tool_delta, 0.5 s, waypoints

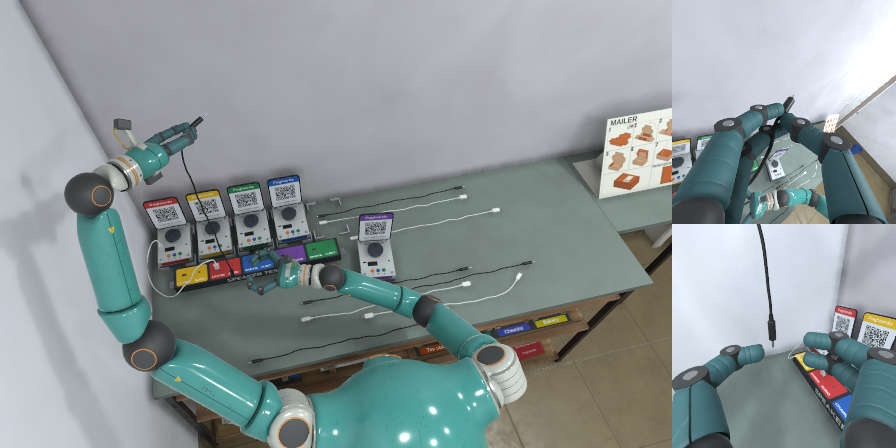R -257 1139 683, -99 1 12, 12 -1 99, 38, tips 0 -28 129, 12 27 131, -12 27 130. L -298 638 697, 48 21 85, 82 -45 -35, 0, tips 0 4 145, 12 -8 147, -12 -1 146. Base. Camera 1388, -1 80 59, 100 1 0

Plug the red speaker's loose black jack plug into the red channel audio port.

R500500500500501500499t500501500i500500500m500500500 L500500500500499499500t500491496i500509496m500507497 B500500500
